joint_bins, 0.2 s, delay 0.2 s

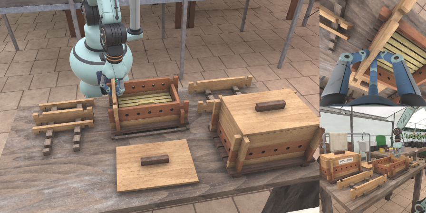R joints 7 15 127 -7 34 -74, 344 -69 141, -6 -8 -100, 29 95 -10, 12, tips 0 -17 147, 9 8 145, -10 8 144. Torso joints 272. Base. Camera 1187 -293 775, -68 35 -64, 46 89 -1

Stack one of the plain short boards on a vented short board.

130 115 123 131 146 126 107 128 125 129 131 130 128 126 130 128 128 128 128 128
